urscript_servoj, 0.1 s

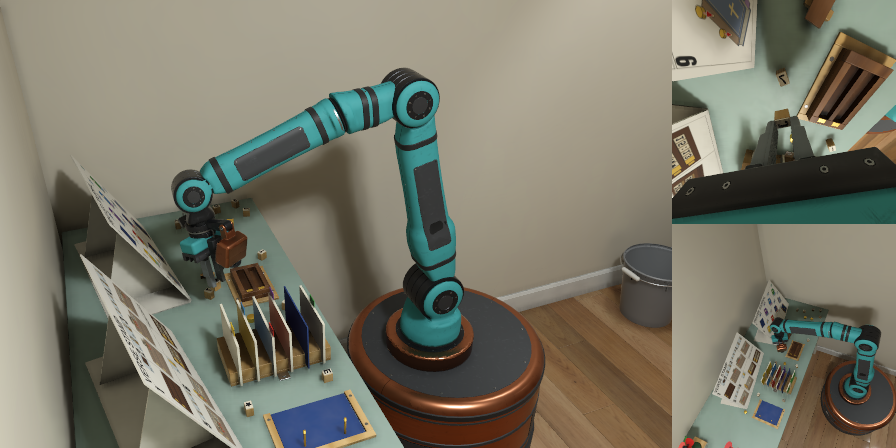R joints 5 6 104 10 76 -126, 681 -12 79, -10 18 -98, -88 -47 0, 19. Camera 983 1247 960, -38 -78 -50, -90 44 -1
servoj([0.0824, 0.1075, 1.8124, 0.1797, 1.3332, -2.1920])
rq_move(211)

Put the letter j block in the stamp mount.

servoj([0.1885, -0.0108, 1.9036, 0.2062, 1.3092, -1.9127])
rq_move(254)
